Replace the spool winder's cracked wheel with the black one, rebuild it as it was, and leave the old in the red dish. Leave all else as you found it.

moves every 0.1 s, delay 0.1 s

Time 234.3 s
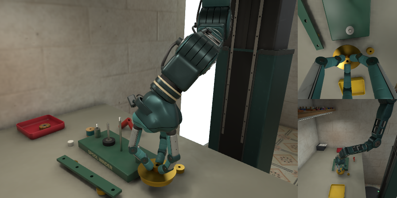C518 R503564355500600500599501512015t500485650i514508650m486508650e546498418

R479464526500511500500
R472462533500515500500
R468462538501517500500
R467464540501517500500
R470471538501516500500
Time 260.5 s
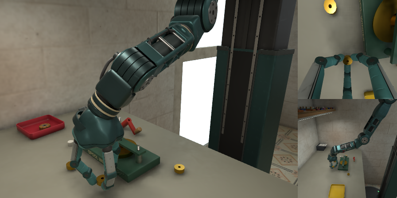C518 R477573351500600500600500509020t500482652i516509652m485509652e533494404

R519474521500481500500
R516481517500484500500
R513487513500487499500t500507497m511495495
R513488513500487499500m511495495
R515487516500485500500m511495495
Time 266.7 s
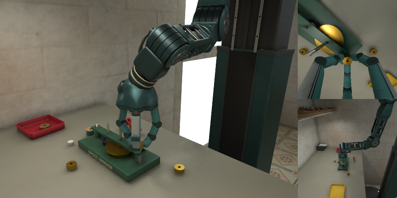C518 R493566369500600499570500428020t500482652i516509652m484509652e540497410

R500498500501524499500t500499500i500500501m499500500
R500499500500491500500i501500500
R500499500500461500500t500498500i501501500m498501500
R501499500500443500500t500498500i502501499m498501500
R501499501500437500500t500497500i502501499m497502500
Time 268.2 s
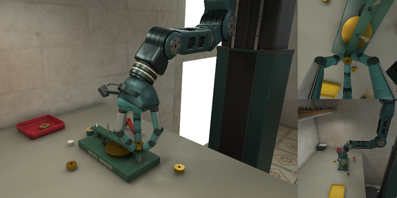C518 R494566369500600500589500545021t500481652i516509652m484509652e551499428

R500501500501552500500t500505498i492495496m509495496
R499501500501559500500t500506497i491495495m510495495
R499501500500563500500t500507497i490494495m511494495
R499500500500564500500
R499500500500564500500
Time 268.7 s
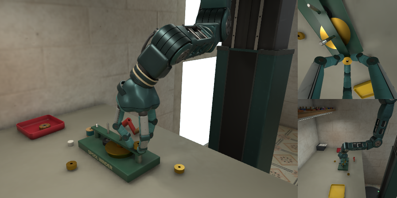C518 R494566369500600499591500457020t500481652i516509652m484509652e543498416

R499500500501559500500
R500500500501538499500
R500500500500516499500
hold
Rt500505498i492495496m508495496
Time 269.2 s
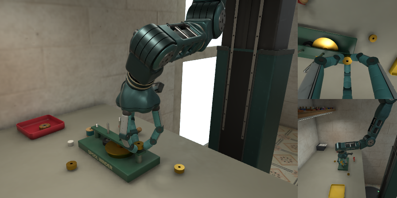C518 R494566369500600500543500410020t500481652i516509652m484509652e537496407

Rt500503499i495497498m505497498
R500499500t500501499i498499499m502499499
R500499500500496500500t500499500i501500500m499500500
R500499500500476500500t500499500
R500499500500453500500t500498500i501501500m499501500
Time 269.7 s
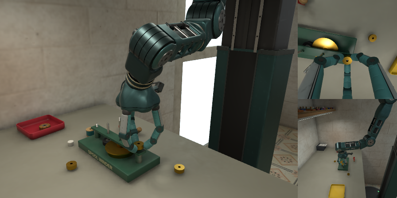C518 R493566369500600500548500412023t500480652i517510652m483510653e539496409

R500500501500440500500t500498500i502501500m498501500
R500500501500436500500t500498500m497502500
R501500501500436500500t500499500i502501500m497502500
R500500500499438500500t500502501i497498500m503498500
R500500500499444500500t500504500i496497500
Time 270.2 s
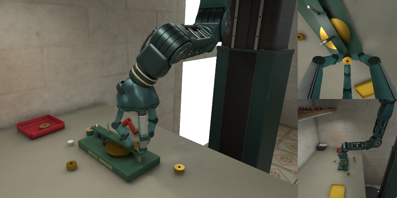C518 R494566369501600501600499510028t500478652i519511653m481511653e548499424

R500500500499450501500t500504500
R500500500499460501500t500505500i495497500m501500500
R499501500499476500500t500501500i497499499m502499499
R499502500499496500500t500504498i493496496m506496497
R500502500500520500500t500506496i490494494m510494495
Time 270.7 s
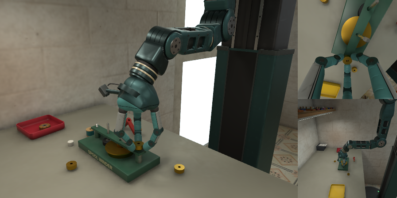C518 R494566369500600500579500561022t500481653i517510653m483510653e552499428

R500501500500537500500
R500501500500548500500t500507497
R499500500500555500500t500508497i490494495m510494495
R499500499501561500500
R499500499501563500500m511494495
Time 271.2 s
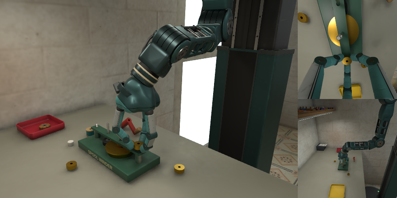C518 R494566369500600500598500481020t500481652i516509652m484509652e546499421

R499500500500563500500
R499500500500564500500
R499499500501553499500t500504498i494496497m506496497
R499499500501529499500t500501500i499500500m501500500
R500499500500498499500t500499500i501500500m499500500
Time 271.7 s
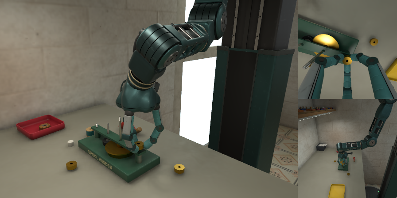C518 R493566369500600500544501410021t500481652i516510653m484509652e537496407

R500499500499467499500t500498500i501501500m498501500
R500499500499446499500t500498499i501501499
R500499501500437500500t500498500i501501500m497502500
R501500501500436501500t500497500i502501500
R501501500499437500500t500499500i502501500
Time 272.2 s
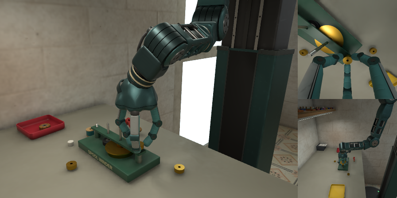C518 R494566370501600501597500475027t500478652i519511653m481511652e546498419

R500500500499440500500t500504500i495497500m504498500
R499500500499447501500t500504500i495497500
R500500500499452501500t500504501
R500501500499466500500t500504500i499500499m500500499
R499501500499483500500t500501499i496498498m503498499
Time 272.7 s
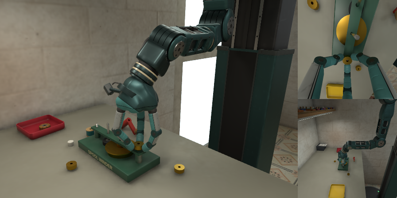C518 R494566369500600500581500558023t500481653i517510653m483510653e551499428

R500502500500506500500t500504498i491495496m507496497
R500502500500528500500t500507497i487492494m512493495
R500501500500541500500t500508496m512493494
R500501500500551500500i488493494
R500501499501558500500
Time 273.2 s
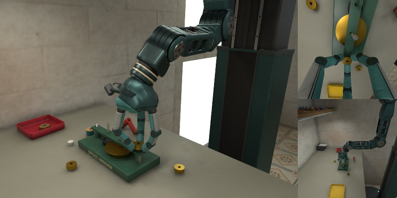C518 R494566370501600500599500516020t500481652i515509652m484509652e549499425

R499500499501563500500
R499500499500564500500
R499500499500564500500
R499500500501561500500t500507497i490494495m509495495
R499499500501543500500t500503499i496498498m504498498
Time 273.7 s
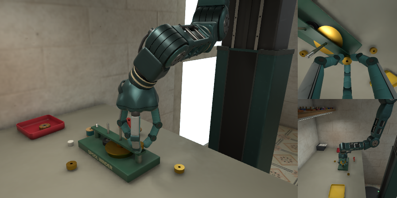C518 R494566369500600499567500425020t500481652i515509652m484509652e539496410

R499498500t500499500i501500500m499500500
R499499500500485499500
R500499500499457499500t500498500i501501500m499501500
R501500501499441499500t500498500m498501500
R501500500500437500500t500497500i502501499m497502500
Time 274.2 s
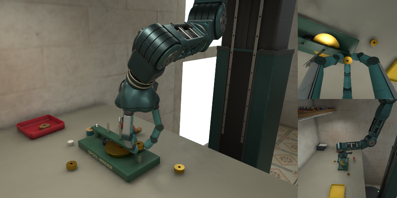C518 R494566369501600500581499442025t500479652i518510653m483510652e542498414

R500500500500436501500
R500500500499437500500t500501501i498499500m501499500
R500500500499442500500t500504500i496498500m504498500
R500500500499449500500
R500500500499456501500t500505500i495497500m504497500
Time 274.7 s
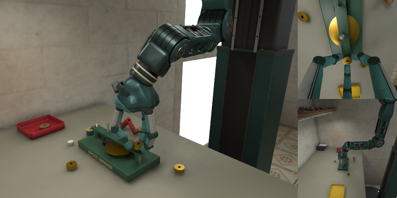C518 R494566369501600501591499541023t500480652i517510653m483510653e550499427

R499500500499473501500t500501500i499499500m501499500
R499501500499492500500t500504498i494497497m505497497
R500502500500515500500t500507497i490494494m509495495
R500502500500534500500t500508496i487493493m511493494
R500501499500546500500t500507497i490494495m509495495
